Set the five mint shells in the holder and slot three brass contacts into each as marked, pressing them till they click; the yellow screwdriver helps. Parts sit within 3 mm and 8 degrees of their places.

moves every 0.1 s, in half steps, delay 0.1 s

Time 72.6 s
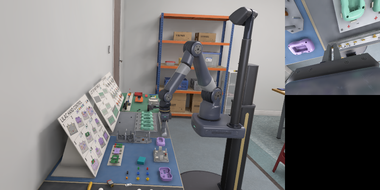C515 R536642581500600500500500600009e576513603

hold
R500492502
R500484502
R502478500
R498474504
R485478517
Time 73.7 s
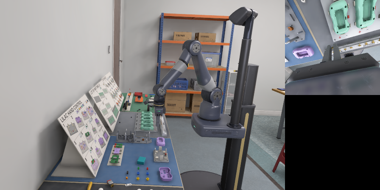C515 R522636594500600499501501600009e573513611

R464504536
R479508523
R490506510
R498504504
hold
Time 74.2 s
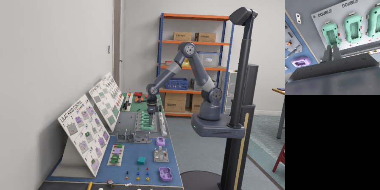C515 R516637599500600500501500600009e569515613

hold
R502500500
hold
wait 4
R498502502
R496508500
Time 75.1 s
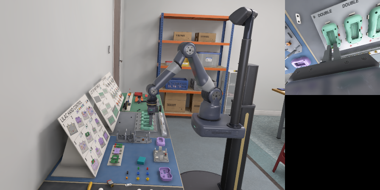C515 R516638599500600500501500600009e569515613

R498510500
R502508500
R504506502
R502504502
R500506502
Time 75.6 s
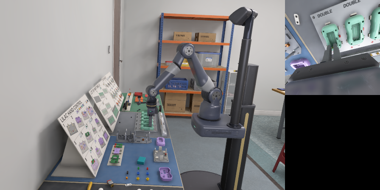C515 R516640599500600500501500600009e567517613

R500506502
hold
hold
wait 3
R502500500500500500505
hold
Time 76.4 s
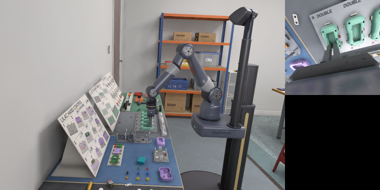C515 R516641599500600500501500600014e567517612

hold
hold
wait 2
R510486498
R521476489
R545480474
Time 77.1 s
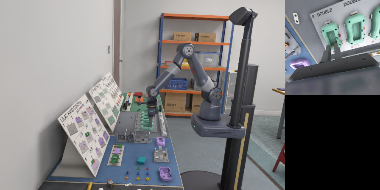C515 R518639598500600500501500600014e569515612

R564490463
R572496458
R566500463
R549502474
R527506485
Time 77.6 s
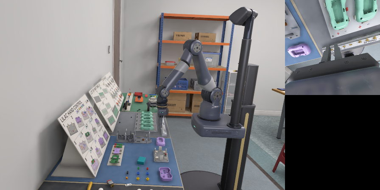C515 R535638588499600500501500600014e578511608

R514506493
R506504498500498500500
R502502500
hold
hold
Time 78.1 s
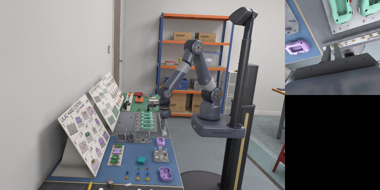C515 R536640587500600500500500600014e578511607

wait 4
R502504500
R502510500
R502512502
R500512502
hold
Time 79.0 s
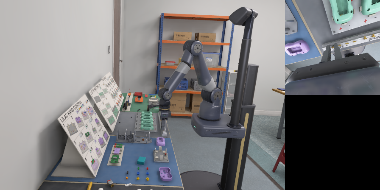C515 R536642587500600500500500600014e576512606

hold
R502498502500500500497
hold
R502498502500500500497
hold
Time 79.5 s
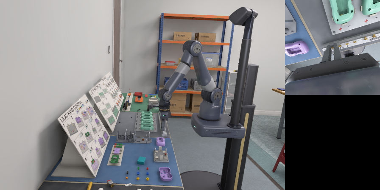C515 R536642587500600500500500600009e576512606

R500500500
hold
hold
hold
R500492502
R500484502
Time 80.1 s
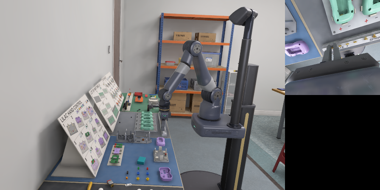C515 R536642587500600500500500600009e577512606

R502478502
R500476504
R489478521
R476484539
R463492560
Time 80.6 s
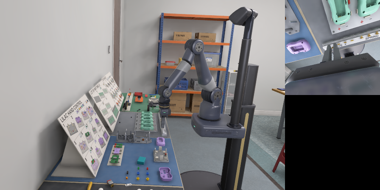C515 R534637590500600500500500600009e579510610

R456496574
R452498580
R452498578
R455500572500500500500
R463502562
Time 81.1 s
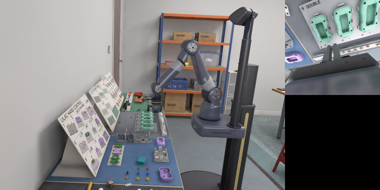C515 R521636609500600500500500600009e572512619

R476504543
R487504525
R493504512
R496504506
hold
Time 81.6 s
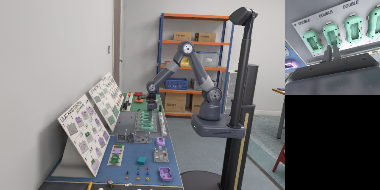C515 R516637618500600500500500600009e569514622

hold
hold
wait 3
R502506500500500508500
R504510500501500512500
R504510500498500510500
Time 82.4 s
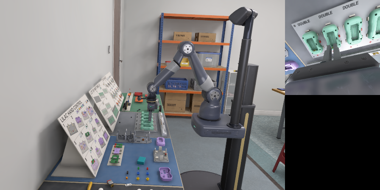C515 R516639618496600500500500600009e570514622

R502508500
R502506502500500500500
R502504500
R502506500
R502506502
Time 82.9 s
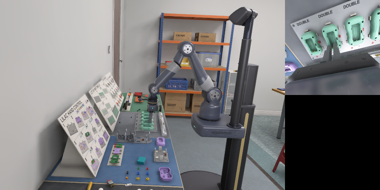C515 R516641618494600500500500600009e569514622

R502504502
hold
hold
hold
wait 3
R500498500500500500505
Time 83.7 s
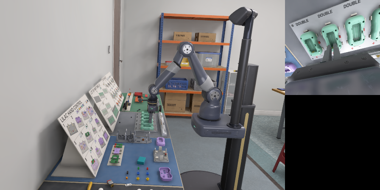C515 R516641618494600500500500600009e569515622

hold
hold
R502500502
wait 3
R508486494
R515476483
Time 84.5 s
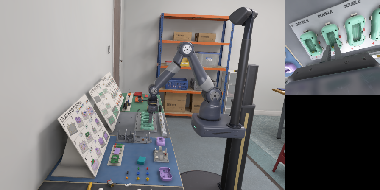C515 R516641618494600500500500600014e569514622

R530480462500500498500
R543492444500500496500
R555496431500500496500
R557498429500500496500
R551500435500500496500
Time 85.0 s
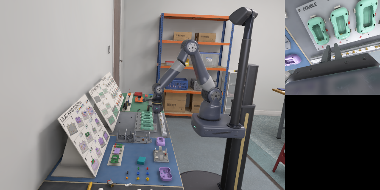C515 R527638604497600500500500600014e577510615

R544502448500500496500
R530504464498500496500
R519506479
R508506492
R504504498500500498500
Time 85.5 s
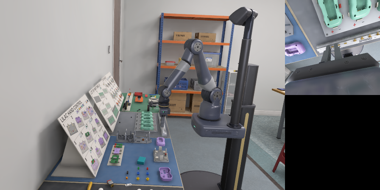C515 R536639594499600500501500600014e579510610

hold
hold
hold
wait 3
R502506500
R502510500
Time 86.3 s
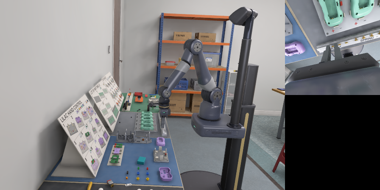C515 R536640593500600500501500600014e578511610

R502512502
R500510502
R500506502
hold
hold
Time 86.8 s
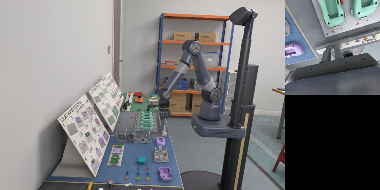C515 R536642593500600500501500600014e576512609

R502500502500500500497
hold
R500498500500500500497
R500498500
hold
hold
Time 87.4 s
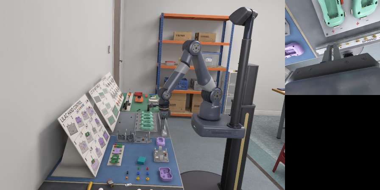C515 R536642593500600500501500600009e576512609

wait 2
R500492502
R500484502
R500478502
R500476504
R493480522
R482486543
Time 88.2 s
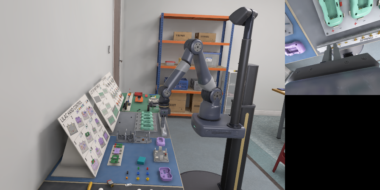C515 R536638594500600500500500600009e579509611

R471490565
R466494580
R464498588
R464498588
R462500588
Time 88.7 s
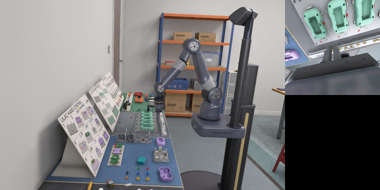C515 R526636616500600500501500600009e576510622

R462500586
R468500580
R473500567
R480504547
R489506529
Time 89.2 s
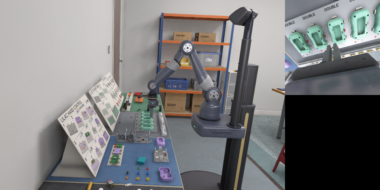C515 R517636634500600500501500600009e570513631

R497506514
R498504506
hold
hold
hold
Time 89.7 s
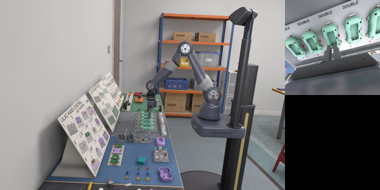C515 R516638636500600500501500600009e569514631

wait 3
R502506500
R502510500
R502510500498500500500
R502508500
R502506500
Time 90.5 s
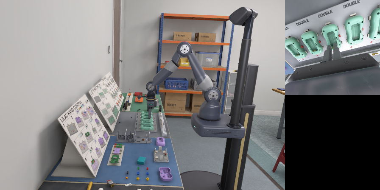C515 R516640636500600500501500600009e568515632

R502506500
R502506500
R502506502
hold
hold
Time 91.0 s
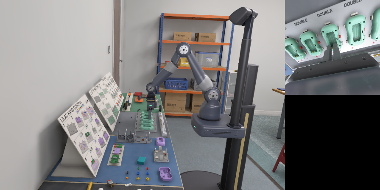C515 R517641636500600500501500600009e567516632

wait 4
R500500500500500500505
hold
hold
R502498500
hold
hold
hold
R508486490
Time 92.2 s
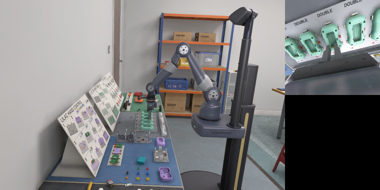C515 R517641636500600500501500600014e567516632

R517474471
R529480445
R542492420
R550498407
R551498403
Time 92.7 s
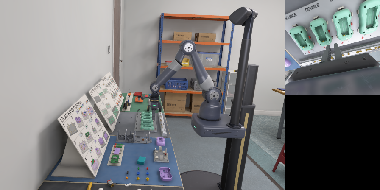C515 R525638620500600500500500600014e574511623

R548500410500500500500
R544500416
R535502436
R522504459
R511508479
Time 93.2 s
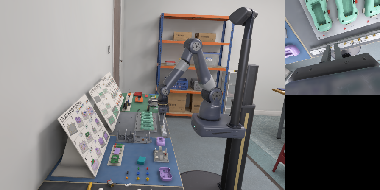C515 R536639600500600500501500600014e579509614

R506506494
R502502500
hold
R500500500
hold
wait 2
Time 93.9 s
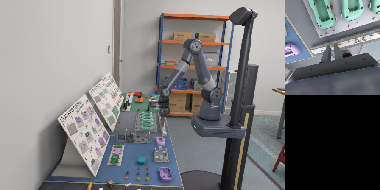C515 R536640599500600500501500600014e578510613

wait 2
R502504502
R502510500
R500512500
R500510500
R502506502
hold
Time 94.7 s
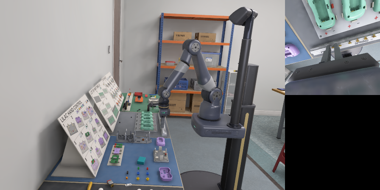C515 R536642599500600500501500600014e576511612

hold
R500498502500500500497
hold
R500498500500500500497
hold
